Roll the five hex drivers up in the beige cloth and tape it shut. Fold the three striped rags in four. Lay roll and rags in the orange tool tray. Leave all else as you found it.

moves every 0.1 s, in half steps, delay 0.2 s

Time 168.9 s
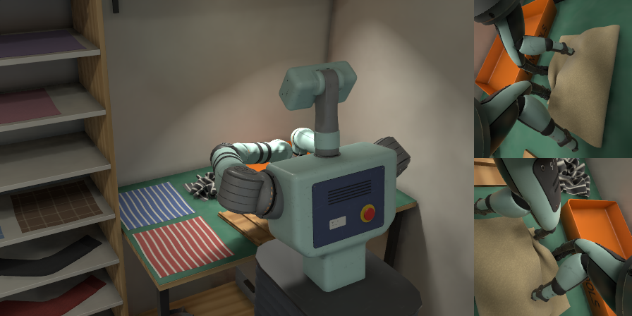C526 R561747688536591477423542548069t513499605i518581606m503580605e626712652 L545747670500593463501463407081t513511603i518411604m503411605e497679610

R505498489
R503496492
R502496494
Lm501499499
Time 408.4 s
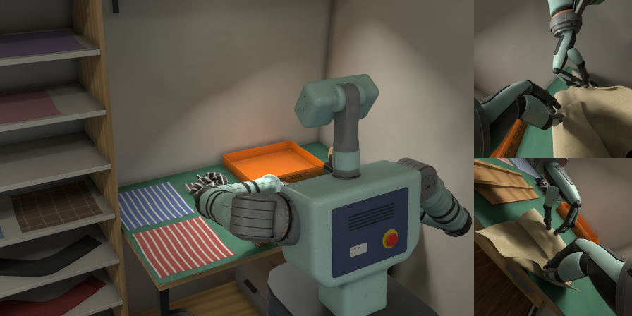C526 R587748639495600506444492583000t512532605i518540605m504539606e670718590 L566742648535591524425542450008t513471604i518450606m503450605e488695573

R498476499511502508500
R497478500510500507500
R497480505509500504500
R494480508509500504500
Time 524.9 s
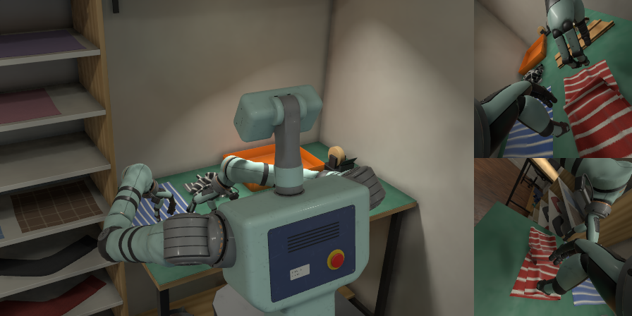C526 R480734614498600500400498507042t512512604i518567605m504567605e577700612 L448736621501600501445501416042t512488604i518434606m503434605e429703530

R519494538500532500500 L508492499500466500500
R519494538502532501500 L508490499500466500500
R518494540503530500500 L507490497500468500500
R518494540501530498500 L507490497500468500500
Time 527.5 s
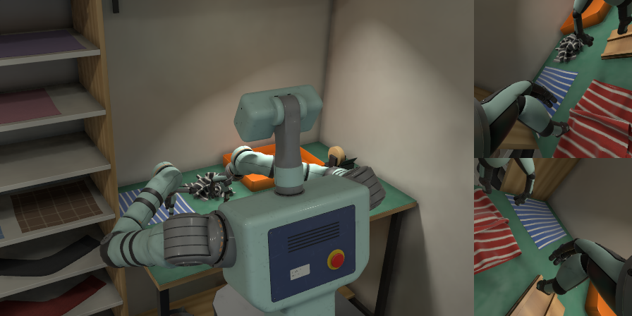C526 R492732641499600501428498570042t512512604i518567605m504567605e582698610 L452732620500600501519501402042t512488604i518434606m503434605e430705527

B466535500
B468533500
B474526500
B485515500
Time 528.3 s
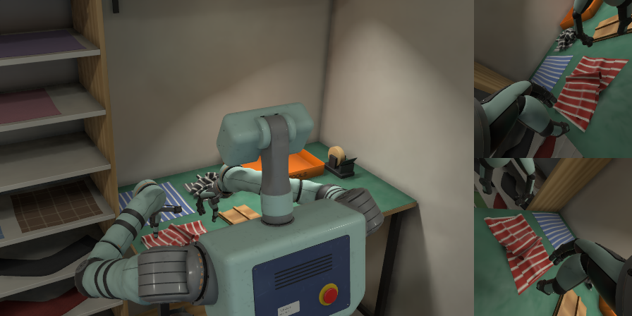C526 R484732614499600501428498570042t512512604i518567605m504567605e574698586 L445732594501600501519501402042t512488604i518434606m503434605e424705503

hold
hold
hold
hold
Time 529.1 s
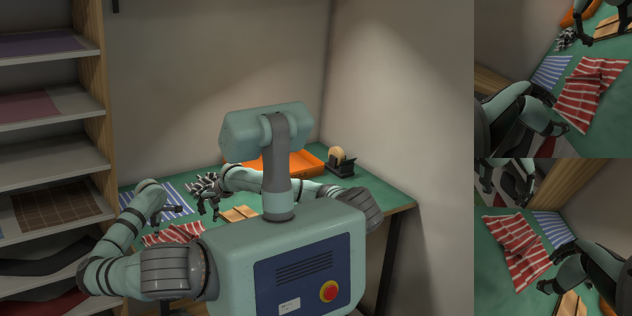C526 R484732615499600501428498570042t512512604i518567605m504567605e574698586 L445732594500600501519501402042t512488604i518434606m503434605e423705503

R490522510498510503500 L504522512502486497500
R485530514497514505500 L506530516502480494500
R481536516495516507500 L507536517502478494500
R481536516497516508500 L507536517503478495500
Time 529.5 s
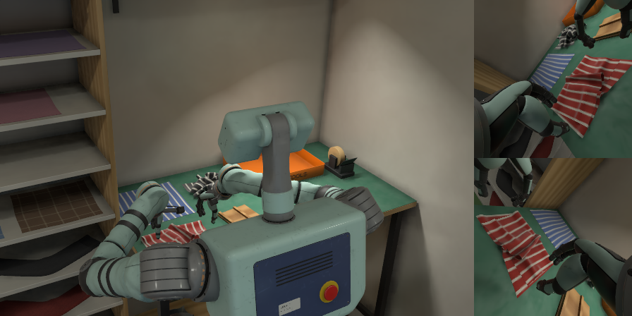C526 R482736616497600499432498574042t512512604i518567605m504567605e571701585 L445736597503600502528501404042t512488604i518434606m503434605e427708504

R484534516498514506500 L507534515505480496500
R487532511499510504500 L506530512504484498500
R492524504500506503500 L505524506
R498518503 L502518501501496498500
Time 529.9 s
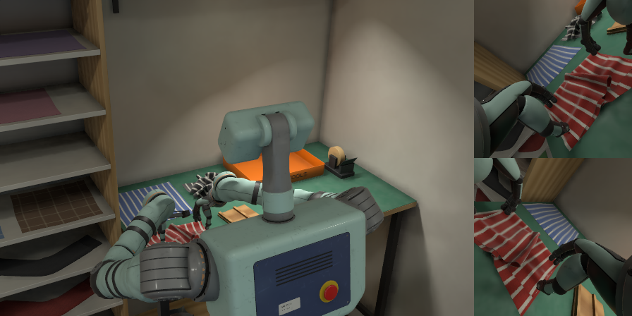C526 R478744620493600497441498581042t512512604i518567605m504567605e567704582 L447745601506600505542502409042t512488604i518434606m503434605e432711507

R500516500500502500500 L501514498
R501514498 L501512498
R501508498 L501510498
R501504498 L500506497
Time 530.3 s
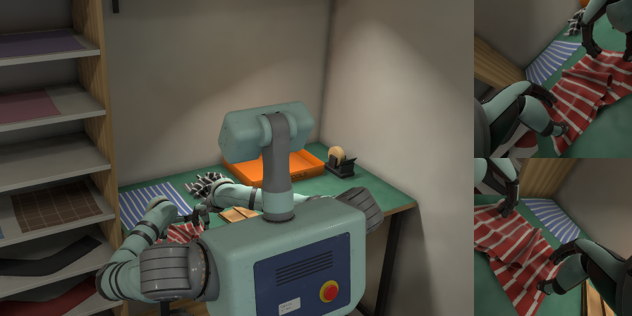C526 R477749621492600497443498582042t512512604i518567605m504567605e565706581 L447749602507600505545502411042t512488604i518434606m503434605e433712506

hold
hold
hold
R500498497 L501498498
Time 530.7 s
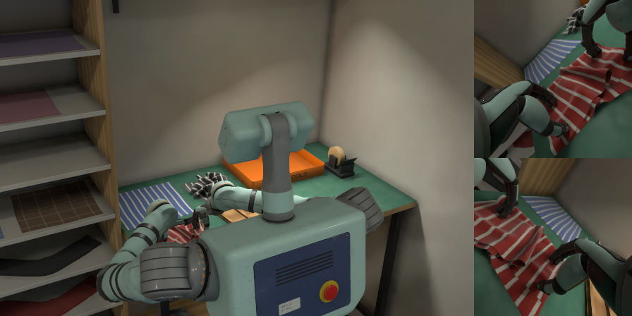C526 R477751621492600497443498582042t512512604i518567605m504567605e565706581 L447751602507600506545502411042t512488604i518434606m503434605e434713506

R500502497 L501500498
R501502498 L501502498
R501502498 L501502498
R500504497 L501502498
R500506497
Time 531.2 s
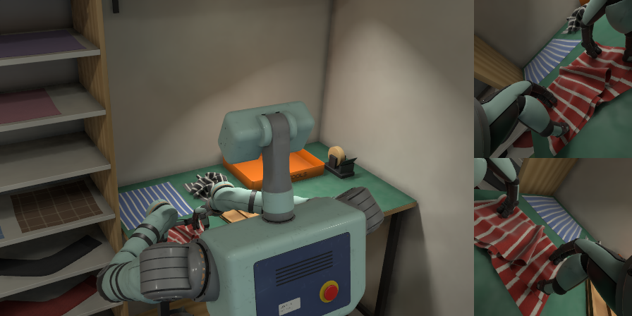C526 R477752621492600497443498582042t513512604i518567605m504567605e565707581 L447751602507600506545502411042t512488604i518434606m503434605e434713506

L501502498
hold
Rt501499500m499499500
Lt501500500
hold
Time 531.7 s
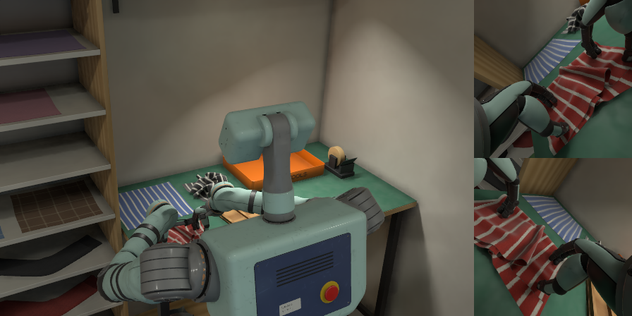C526 R477752621492600497443498582042t512512604i518567605m503567605e565707581 L447751602507600506545502411042t512488604i518434606m503433605e434713506

R501504498t501505501i500495500m500495501 Lt500494500i500505500m500505500
Lt500495500
Rt501505500i500495500m500495500 Li500506500m500505500
R501504498t501506500i500494500m500494500 Lt500495500i500506500m500505500
Ri500494500m500494500 Li500506500m500505500
Ri500494500m500494500 Li500506500m500505500
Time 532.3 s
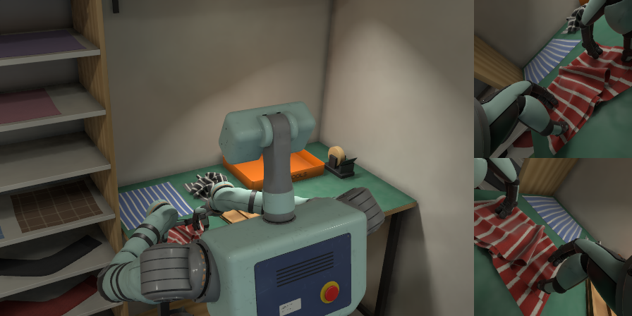C526 R477751621492600497443498582035t512514605i518561606m503563606e565707581 L447751601507600505545502411034t512486604i518440606m503438605e434713506

Rt501501500i500494500m500494500 Lt500495500i500506500m500505500
Ri500494500m500494500 Lt500494500i500506500m500505500
Ri500494500m500494500 Li500506500m500505500
Ri500494500m500494500 Lt500493500i500507500m500505500
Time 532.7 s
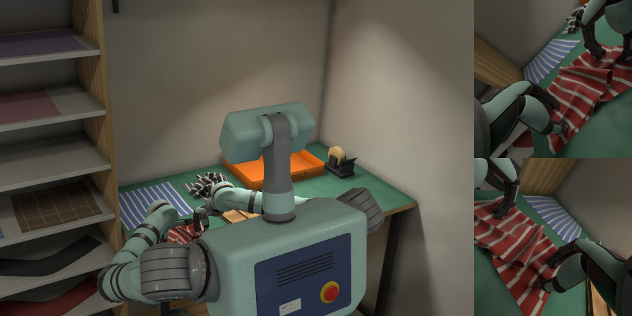C526 R477751621492600497443498582028t512514605i518553606m503557606e565707581 L447751602507600505545502411026t512485605i518448606m503444605e434713506

Ri500494500m500494500 Lt500493500i500507500m500505500
Ri500493499m500494499 Lt500497500i500507500m500505500
R501504498i500493499m500494499 L500502500i500507498m500505500
Ri500494499m500494499 Li500507498m500506500
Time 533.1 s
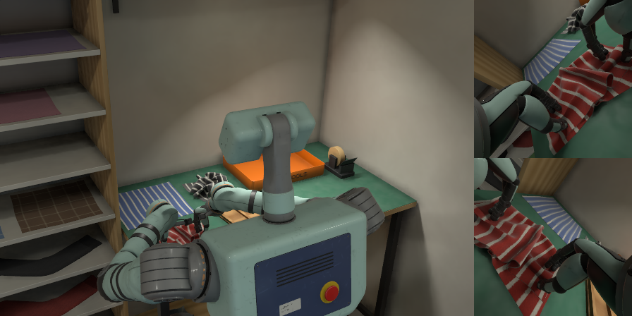C526 R477751621492600497443498582022t512514605i518546606m503551606e565707581 L447751602507600505545502411017t512482605i518455606m503449606e434713506

Ri500495499m500495500 Lm500506500
Rm500495500 Lm500506499
Rm500495500 Lm500506499
Rm500495500 Lm500506500
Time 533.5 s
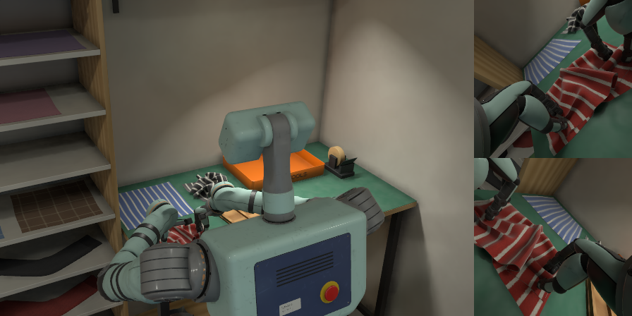C526 R477751621492600497443498582015t512514605i518539605m503544605e565707581 L447751602507600505545502411011t512483605i518462604m503456605e434713507

Rm500495500 Lm500505500
Rt500510499i499497499m500499500 Lt501490498i500502499m500500499
Rt501516498i499495498m501499499 Lt501485497i499504498m500500498
Rt501518497i499494497m501498498 Lt501484497i499505498m500501499
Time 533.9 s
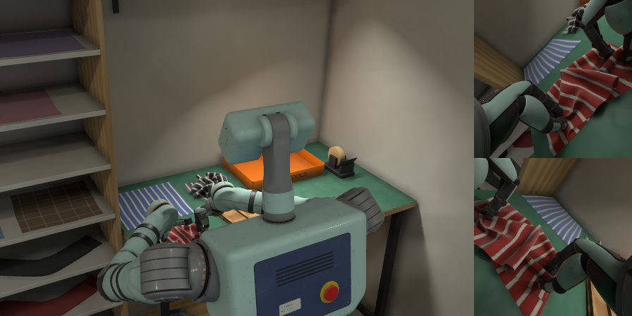C526 R477751621492600497443498582011t512514605i518538604m503539605e565707581 L447751602507600505545502411006t512481605i518463604m503461605e434713507

hold
R501504498 Lm500501500
Rm500499500 Lt501490497m500501499
L501502498t501489497m500502499
hold
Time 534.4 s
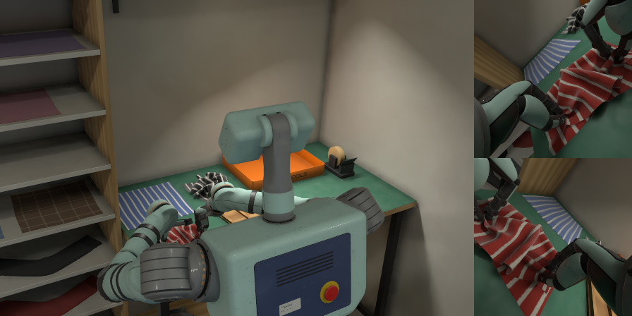C526 R477752621492600497443498582000t513524604i517536603m504538604e565707581 L447751602507600506545502411000t513475604i517463604m503461604e434713506

R498504499
L500504500
R500504500
L500502497
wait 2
L500504500
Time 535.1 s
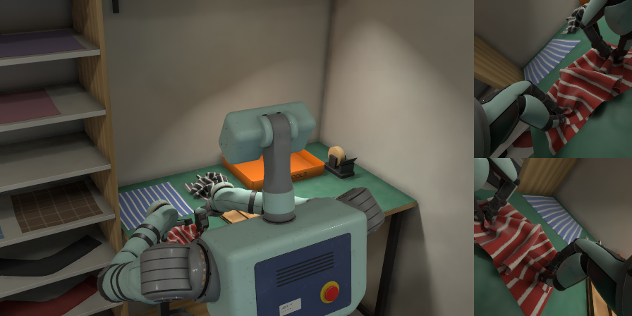C526 R477752621492600497443498582000t513524604i517536603m504538604e565707581 L447751602507600506545502411000t513474604i518463604m503462604e434713506

hold
hold
L501502498
hold
hold
L500504500
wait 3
L500502497
hold
L500502500
hold
hold
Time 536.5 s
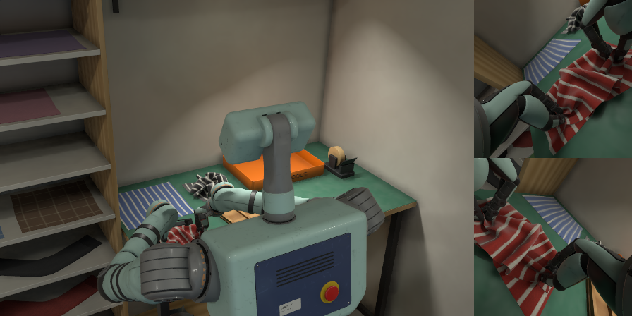C526 R477752621492600497443498582000t513524604i517536603m504537604e565707581 L447751602507600506545502411000t513474604i518463604m503462604e434713506

hold
Rt501512497i499494497m500498499 Lt501485496i499508496m501502499
Rt501514496i499493497 Lt502484495m501503499
Li499509496
hold
R500502500m500498499
hold
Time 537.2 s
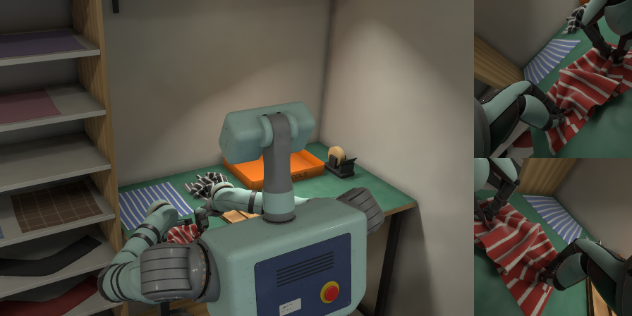C526 R477752621492600497443498582000t513524604i516535603m504537603e565707581 L447751602507600506545502411000t512474604i517462604m504462604e434713506

Rm500498499 L501500498
Rt501515496
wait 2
R501500498 L500498497
R503496500502500501500m500498499 L500494497
R504488501 L497486498
R506480499 L495480497m500503498
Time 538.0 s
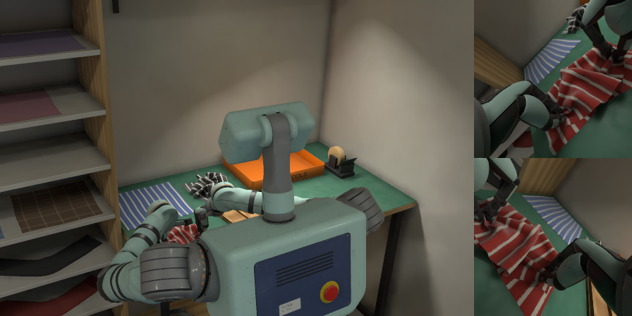C526 R477752621492600497443498582000t513525604i516536603m504536603e565707581 L447751602507600506545502411000t513474604i518463604m504462604e434713506

R506474499 L495476494502500501500
R506472499502502501500 L495474494
R506470499 L493472495500498503500
R506468502503504500500 L490468497
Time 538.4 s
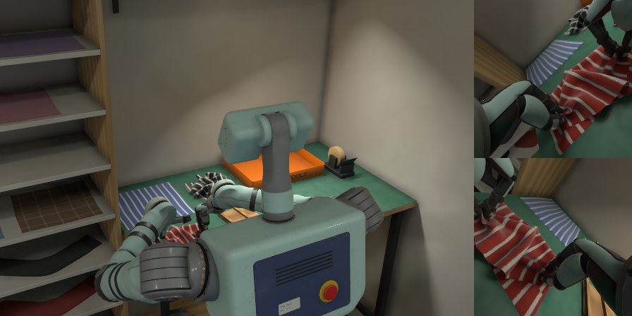C526 R478748622491600498443497582000t513525604i516536603m503536603e567706582 L446747601507600506545503411000t513474604i518463604m504463604e432712506

R508464503506506499500 L487464498501498506500
R508462503507506497500 L485462497501498508500
R506462502505506496500 L485460497501498508500
R505460503505506496500 L485462497501498506500
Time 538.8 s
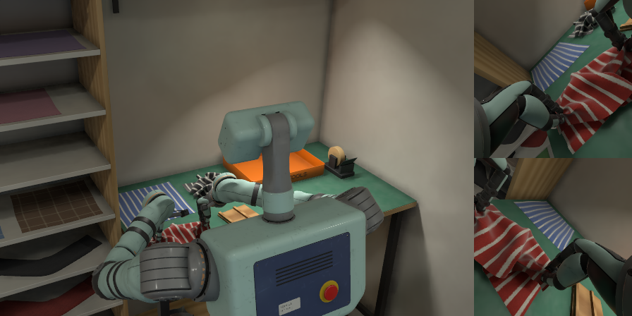C526 R479741623491600501446494584000t513525604i516536603m503536603e568704583 L443741601503600507546505412000t513474604i518463604m504463604e431710506

R505460503507506497500 L485462497501498506500
R506460502507506497500 L486460495503496507500
R503458500506506499500 L488456496503498507500
R501456498506504499500 L491454496504500505500
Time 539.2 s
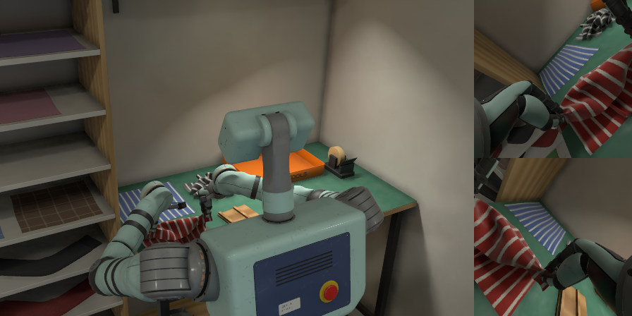C526 R480733624494600506450492586000t513525604i516536603m503536603e567701584 L440733601498600508548508412000t513474604i518463604m504463604e429707507

R498452496507502500500 L492454494504498505500e489482505
R496450495506500502500 L495452494505498503500
R496450495505500503500 L495450494505500503500
R497450493505500503500e496478509 L495448494503500502500
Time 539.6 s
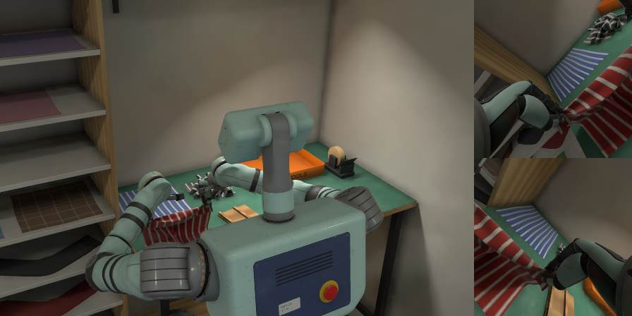C526 R480723624494599511452488587000t513525604i516536603m503536603e566698586 L437723600494599511548512413000t513474604i518463604m504463604e427704508

R497450493506500502500 L494450491503500502500
R499452492503500502500 L496452488505500503500
R499454484502500501500 L499454484
R501456481502500501500 L501456481
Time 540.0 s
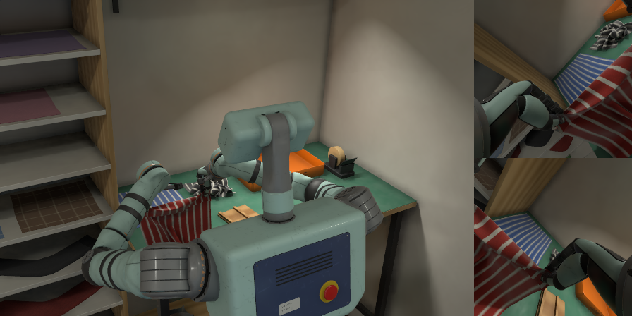C526 R479713623492599515452483586000t513525604i516536603m503536603e565693588 L436712599492599514548516414000t513474604i518463604m504463604e425701508

R503458478 L502458480
R505458476 L505458476
R505458476 L505458476500500500500
R505460476 L505460476
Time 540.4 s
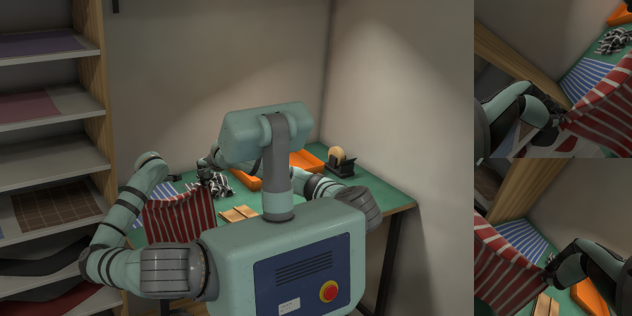C526 R479705620491598515452482586000t513525604i516536603m503536603e565691588 L436704596491598515548517414000t513474604i518463604m504463604e424700508

R505460476 L505462476e492484501
R503464478 L505464479
R503472482 L504470483
R502480487 L504480488
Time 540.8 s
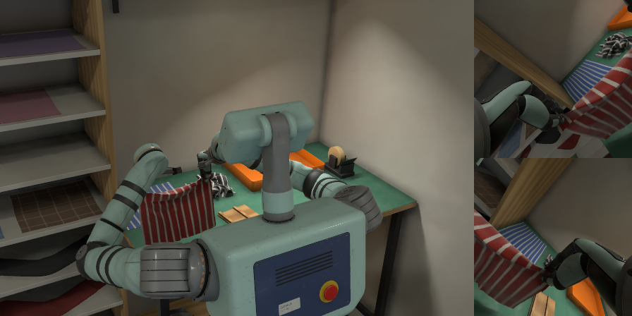C526 R480695614491598515452482586000t513525604i516536603m503536603e563687589 L437695590491598516548518414000t513474604i518463604m504463604e422697508

R502488494 L500488493
hold
hold
hold
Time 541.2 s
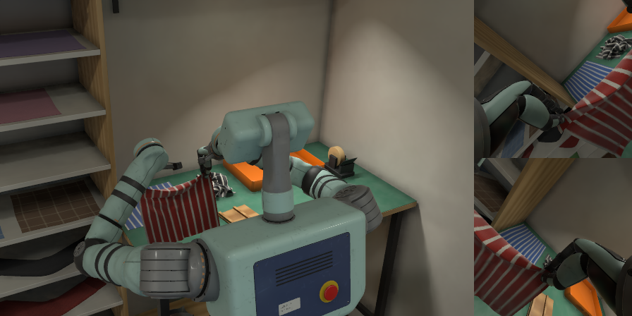C526 R480692612491598515452482586000t513525604i516536603m503536603e563686590 L437692588492598515548517414000t513474604i518463604m504463604e422696509

hold
hold
hold
hold
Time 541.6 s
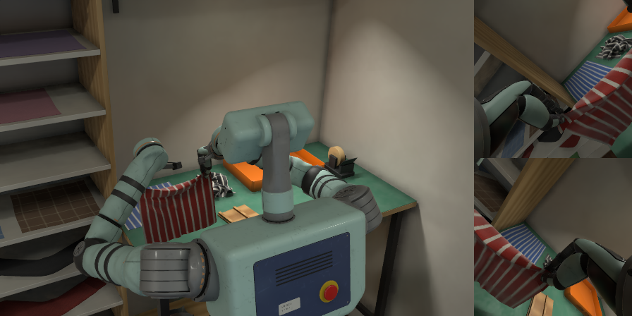C526 R480692613491598515452482586000t513525604i516536603m503536603e563686590 L437692588491598515548517414000t513474604i518463604m504463604e422696509

hold
hold
hold
hold
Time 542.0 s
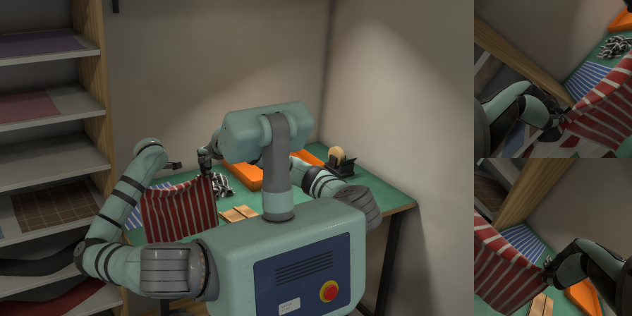C526 R480692613491598515452482586000t513525604i516536603m503536603e563686590 L437692588491598515548517414000t513474604i518463604m504463604e422696509

hold
R505496489 L505498489
R511498478 L511498478
R518498464 L518498464
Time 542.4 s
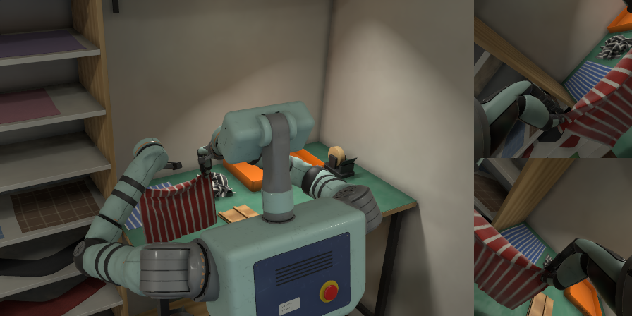C526 R480692612491598515452482586000t513525604i516536603m503536603e563686590 L437692588491598515548517414000t513474604i518463604m504463604e422696508

R524498453 L524498453
R527498448 L528498446
R529500445 L528500444
R528500444 L528500444e482498480
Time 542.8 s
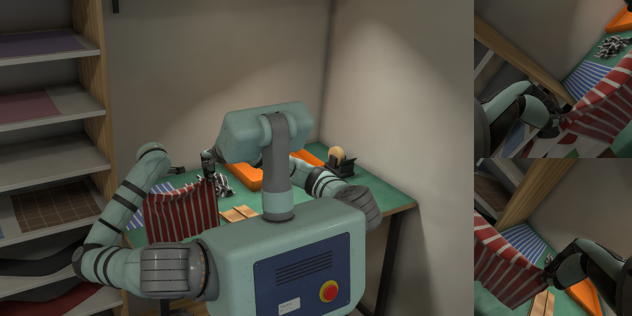C526 R484692604491598516452482586000t513525604i516536603m503536603e566686590 L441692580491598516548518414000t513474604i518463604m504463604e421699505

R528498444500500497500 L528500444e464472475
R528498444 L528500444e451448473
R528500444 L528500444e451434473
R529500445 L525500444e459436476
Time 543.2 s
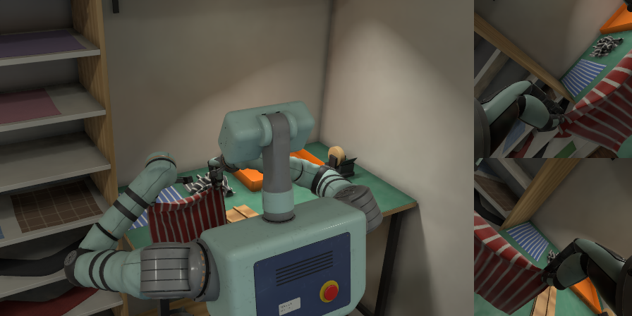C526 R490693594491598516452482586000t513525604i516536603m503536603e569685591 L446693570491598516548518414000t513474604i518463604m504463604e416697501

R528500446e510454510 L527502445
R523504457e510452510 L522506455
R518510468e507470505 L516510467e488480486
R509518480 L510518483e489488487
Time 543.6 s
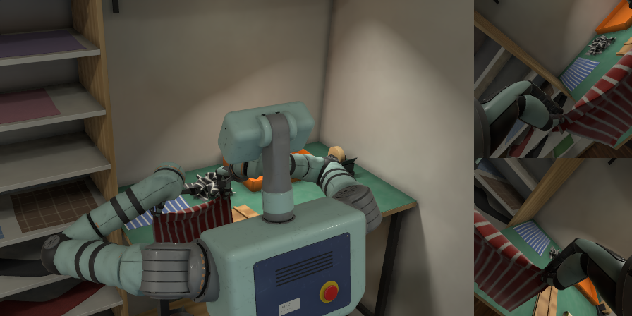C526 R496694581491598516452481586000t513525604i516536603m503536603e572675593 L452694557491598516548519414000t513474604i518463604m504463604e407683495

R504522491 L506522492e497508490
R502526497 L502524497e501526491
R500524500 L500524500e504534491
R495520507 L495522507e506536492
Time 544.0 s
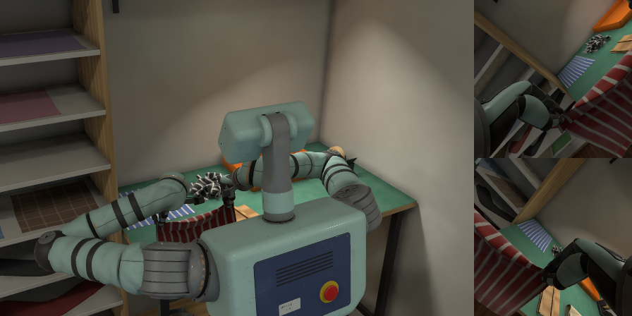C526 R498699578492598516452482586000t513525604i516536603m503536603e573677593 L454699553491598516548518414000t513473604i518463604m504463604e406683493

R492518514 L492518514
R488514521 L489512522
R486510527 L486510527
R485508528 L485510528
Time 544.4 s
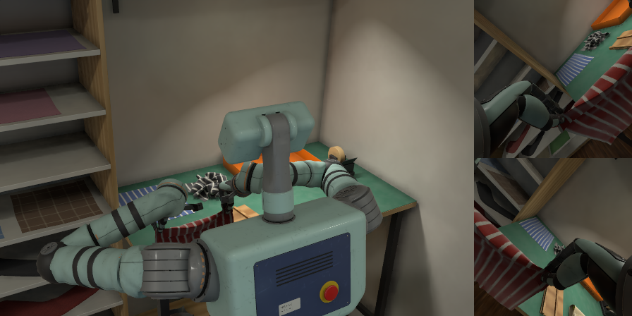C526 R496704580492598515452483586000t513525604i516536603m503536603e573684591 L452704556492598515548517414000t513473604i518463604m504463604e407689492

R484508530 L485508528
R484508530 L484508530
R484508530 L485508531
R484508530e494530491 L485508528e515528503
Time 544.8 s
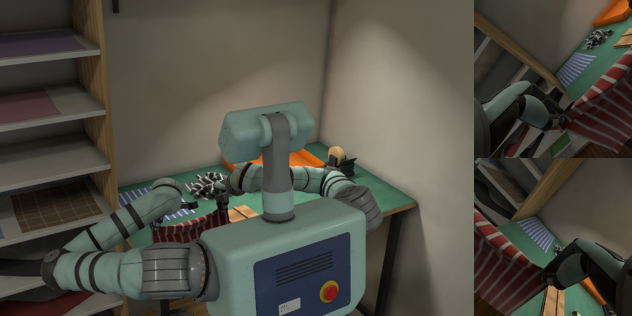C526 R493706587492599515452483586000t513525604i516536603m503536603e573688590 L448707563491599515548517414000t513473604i518463604m504463604e409693492

R485510528e493532490 L485508528e513528502
R484514526 L485514528e509518501
R484514526 L486514527
R487516525 L487516525
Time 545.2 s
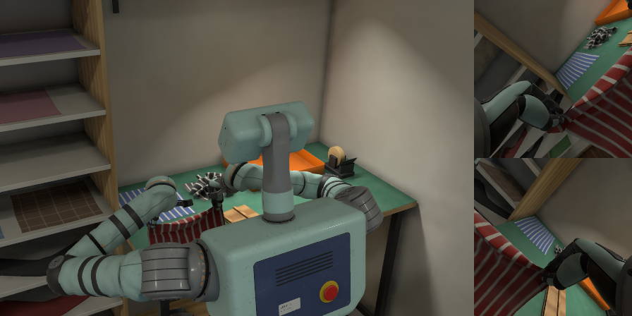C526 R489709595492599515452483586000t513525604i516536603m503536603e572693588 L445710570492599515548517414000t513473604i518463604m504463604e411698493

R487518525 L487518525
R487518525 L487518525
R487516525 L485518524
R485516524 L485518524
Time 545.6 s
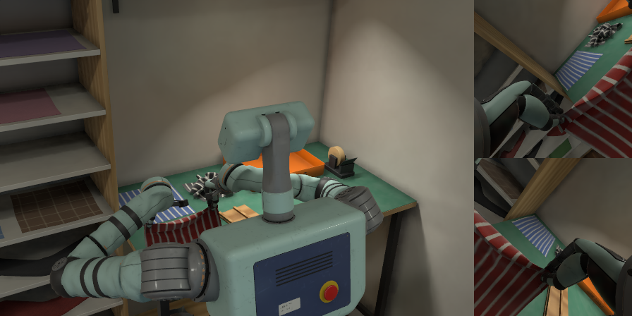C526 R485714601492599515452483586000t513525604i516536603m503536603e571695588 L441714576491599515548517414000t513473604i518463604m504463604e413699494

R485518524500500500500 L487518525
R488518524 L488516524500502497500
R489516522498500499500 L488516521
R489516519496500499500 L489516519498500499500
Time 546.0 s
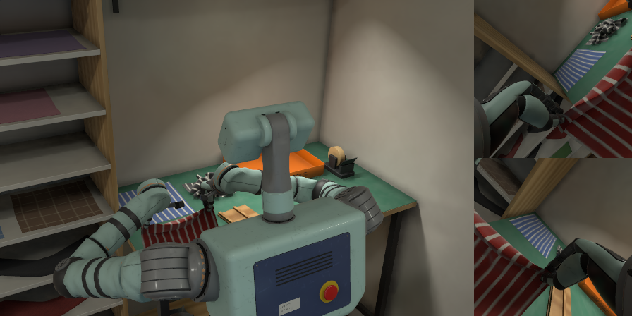C526 R482719607492599515452483586000t513525604i516536603m503536603e569696587 L438719582492599515548517414000t513473604i518463604m504463604e414700495

R490516517 L490516517496500499500
R491516516498500499500 L490516517497500498500
R492518519497500498500 L490516517498500499500
R492516519497500498500 L490516517498500499500
